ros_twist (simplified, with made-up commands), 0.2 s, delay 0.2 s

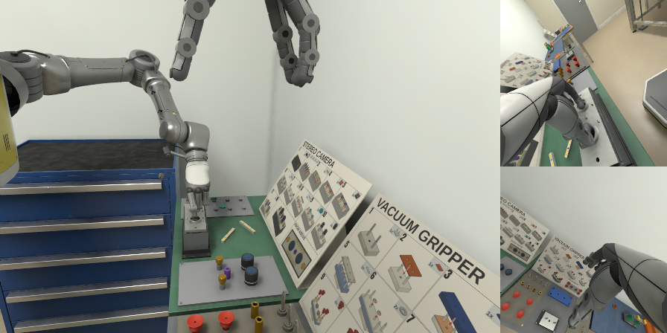R 569 -335 499, 0 0 -100, 100 0 0, 104, tips 9 -10 133, 25 112 135, 7 113 135, -11 113 131. L 525 160 80, 1 -1 -100, -6 100 -1, 19, tips 16 -26 123, 19 -75 124, 7 -49 68, -11 -47 60. Base. Camera 516 -672 509, 19 93 -32, 98 -18 4

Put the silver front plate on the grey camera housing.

right_twist: {linear: {x: 0.000, y: 0.000, z: 0.000}, angular: {x: 0.00, y: 0.00, z: 0.00}}
right_gripper: {position: 0.104}
right_thumb: {thumb_x: 0.000, thumb_y: 0.000, thumb_z: 0.000}
right_index: {index_x: 0.000, index_y: 0.000, index_z: 0.000}
right_middle: {middle_x: 0.000, middle_y: 0.000, middle_z: 0.000}
right_ring: {ring_x: 0.000, ring_y: 0.000, ring_z: 0.000}
left_twist: {linear: {x: -0.001, y: -0.001, z: -0.005}, angular: {x: 0.00, y: 0.00, z: 0.00}}
left_gripper: {position: 0.004}
left_thumb: {thumb_x: 0.000, thumb_y: 0.000, thumb_z: 0.000}
left_index: {index_x: 0.000, index_y: 0.000, index_z: 0.000}
left_middle: {middle_x: 0.000, middle_y: 0.000, middle_z: 0.000}
left_ring: {ring_x: 0.000, ring_y: 0.000, ring_z: 0.000}
cmd_vel: {linear: {x: 0.000, y: 0.000}, angular: {z: 0.00}}
